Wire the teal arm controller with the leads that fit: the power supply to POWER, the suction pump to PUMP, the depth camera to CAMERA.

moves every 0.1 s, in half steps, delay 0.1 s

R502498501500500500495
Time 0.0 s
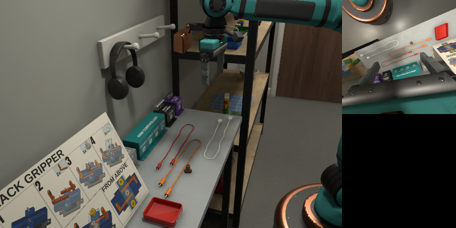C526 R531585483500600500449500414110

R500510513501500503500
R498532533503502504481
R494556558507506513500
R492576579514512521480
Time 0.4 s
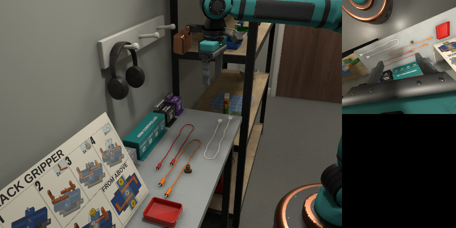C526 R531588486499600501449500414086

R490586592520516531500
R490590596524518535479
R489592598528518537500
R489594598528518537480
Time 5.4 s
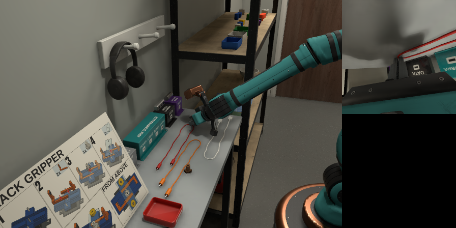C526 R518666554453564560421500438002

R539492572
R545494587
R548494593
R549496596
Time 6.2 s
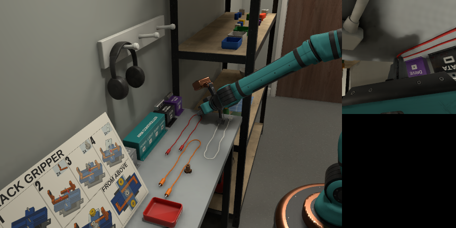C526 R530666579453565560421500438002

R539498572
R531498557
R521496534
R511496517
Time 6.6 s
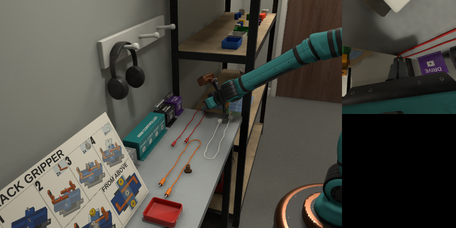C526 R536666591453565560421500438002

hold
hold
hold
R501498498500500500518
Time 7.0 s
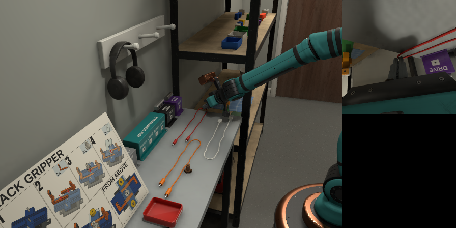C526 R537665594453564560421500438002

hold
hold
hold
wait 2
R496474482500494500500
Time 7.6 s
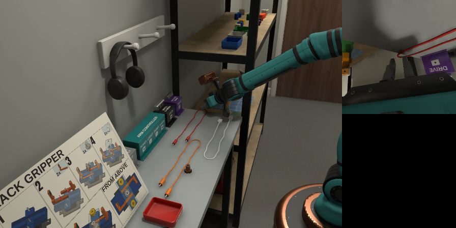C526 R537665593453565560421500438020

R489454465498488499504
R481446449496482498500
R480456444495480497500
R477470445495476497497
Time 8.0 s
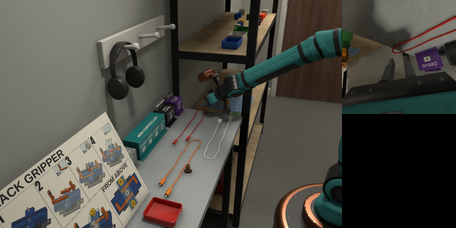C526 R535660588450566557425500434024

R478474443496474495500
R473476431496468495500
R468474415496462495500
R464476402497456496500
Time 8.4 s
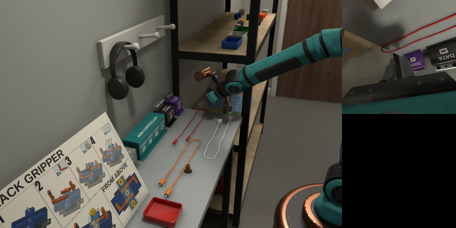C526 R531656579444568547436500424021

R462476392498452499503
R460480388498450499500
R457482385497450501503
R458486383499450502500
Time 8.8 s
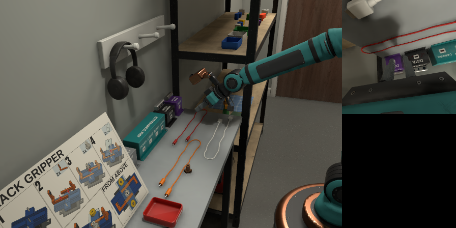C526 R525653563435570531457501410025

R457488380499448502500
R459492381499448502500
R458494383499448502500
R458496383499448502500
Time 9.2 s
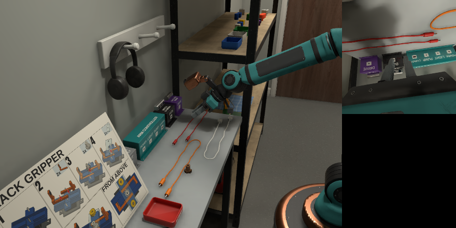C526 R519651544429569513483501402025

R460496384499448502504
R461498382498448504500
R461498382498448504500
R461498382498448504500
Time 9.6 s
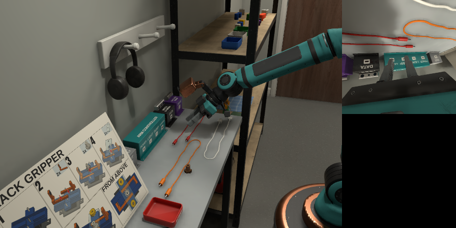C526 R512651526428569493510501401029

R460498384498448504500
R461498385496448503500
R462498383496450503500
R462500383496450503500
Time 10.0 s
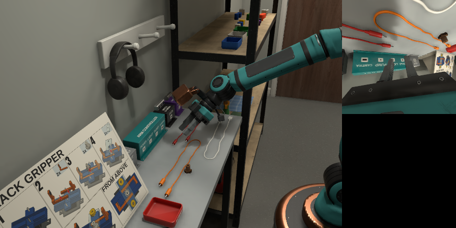C526 R505651507431567473537501407029

R462500383496448503500
R463502386496448503500
R463502386496448503500
R463502386496448503500
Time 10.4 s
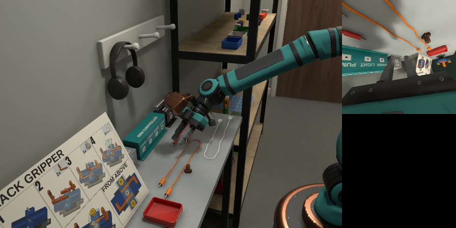C526 R499651489440566454561500421029

R463504386496448503500
R463510386497448501500
R464516388497450501500
R467530399496454500500
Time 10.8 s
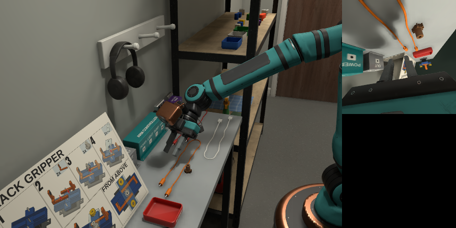C526 R493652471454565439581501441029

R472544415496460500500
R482542443496472500500
hold
hold
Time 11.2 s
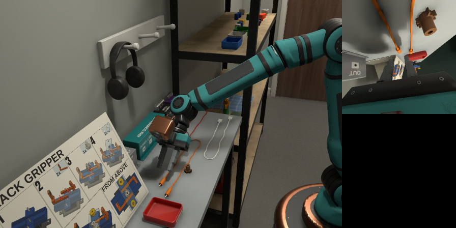C526 R488658458468564430591500458029

R503500499500498500500
R502500501
hold
hold
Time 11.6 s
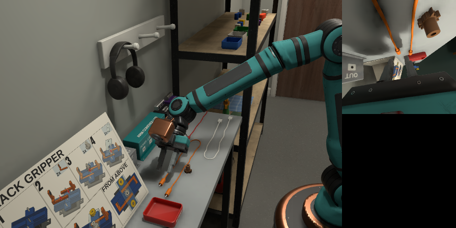C526 R488659457469563429592500460029

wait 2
R499510493
R497520485
R494530481
R494530481
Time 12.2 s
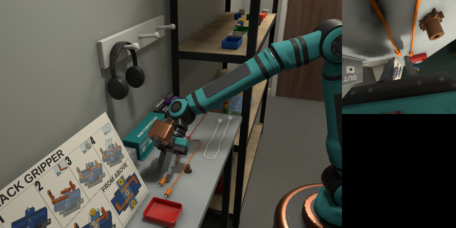C526 R488661456469564429592500460029

R497526485
R498520490
R500512496
hold
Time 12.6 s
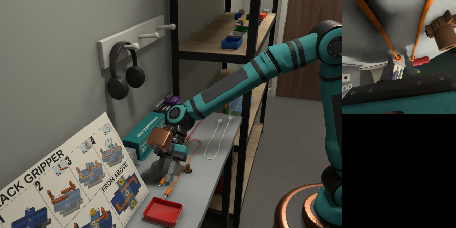C526 R487666454469564429592500460029

hold
R502496501500500500471
hold
hold
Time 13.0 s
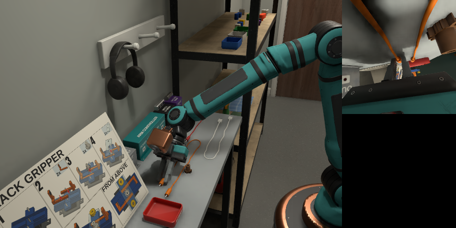C526 R487666454469564429592500460013

hold
hold
R503498499
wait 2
R495480504
R491462509
R485442512
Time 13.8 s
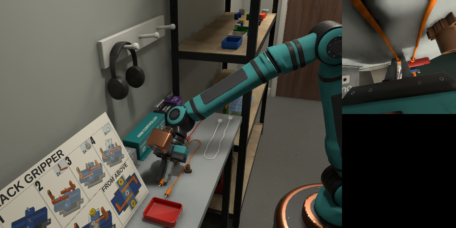C526 R487666453469564429592500460012

R485436512
R486450509
R494470503499500502500
hold
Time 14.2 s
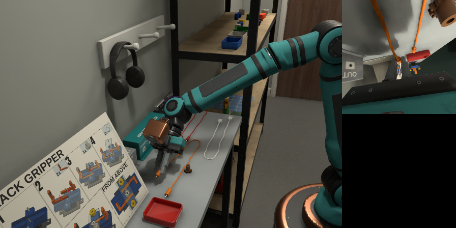C526 R484658455469564429592500460012

R502494501
hold
hold
hold
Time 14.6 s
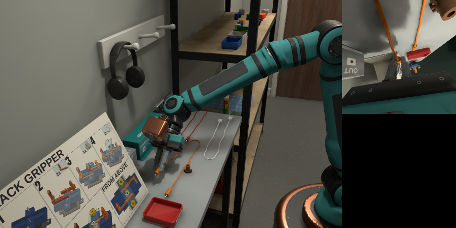C526 R484656455469563429592500460012

R499492502503512499500
R494488503504524497500
R488482505507538495500
R486480509509544496500
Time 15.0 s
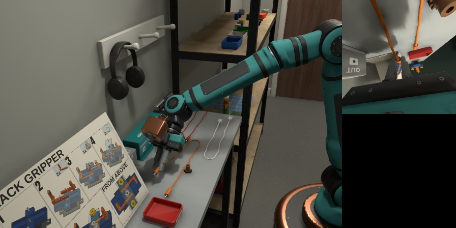C526 R483656456465564432589500454012

R483480511509550496500
R485480512509552496500
R485480512507552495500
R484480514507552495500
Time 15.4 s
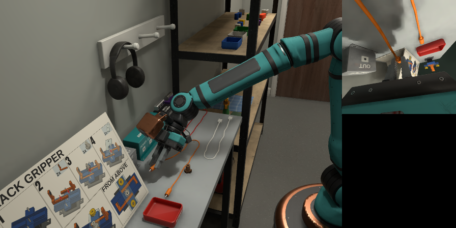C526 R480653457451569447573500432012

R483482516506552494500
R483484518506552494500
R484490521505552496500
R486494522505552496500
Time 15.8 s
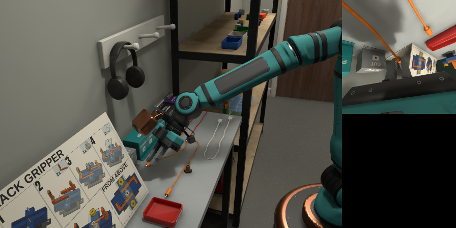C526 R477651460441572464551499414012

R491500522502552496500
R493506521501552498500
R495510522501552498500
R494514520502552501500
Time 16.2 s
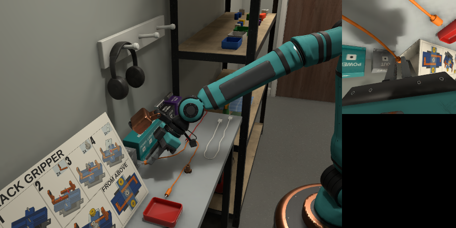C526 R475652463435574483525500403012

R493514517501550503500
R493514517501548507500
R493512514502546510500
R491512513502546513500
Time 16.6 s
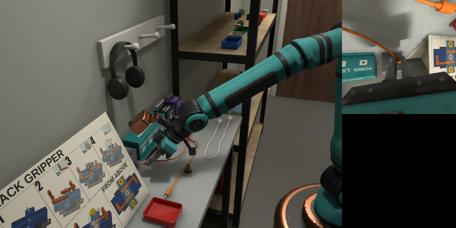C526 R474655466432573501498500400012

R490512511503546515500
R488512510504546518500
R482512513504540518500
R469516515503530515500
